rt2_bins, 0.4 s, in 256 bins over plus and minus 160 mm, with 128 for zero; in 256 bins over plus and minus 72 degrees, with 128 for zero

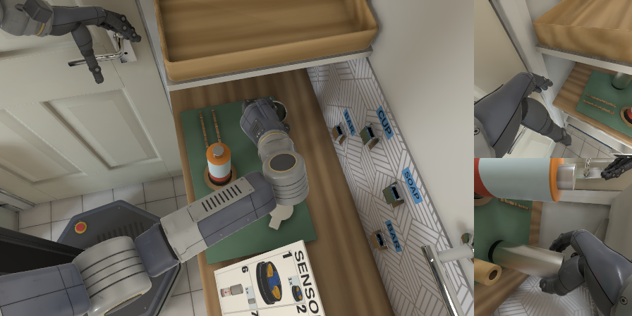R 622 34 141, 66 39 -64, -52 86 0, 59, tips 15 11 124, 23 84 125, 6 85 125, -10 40 66, -21 39 60. L 354 226 242, 27 -34 -90, -77 -63 1, 96, tips 15 12 123, 21 -106 124, 4 -106 125, -13 -107 122, -28 -104 102. Base. Camera 410 -261 786, 15 34 -93, 93 -36 2

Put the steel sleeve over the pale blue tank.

0 128 128 128 128 128 128 152 129 136 127 128 124 128 128 124 127 128 128 126 128 129 127 128 128 128 128 128 128 0 128 128 128 128 128 128 128 128 128 128 128 128 128 128 128 128 128 128
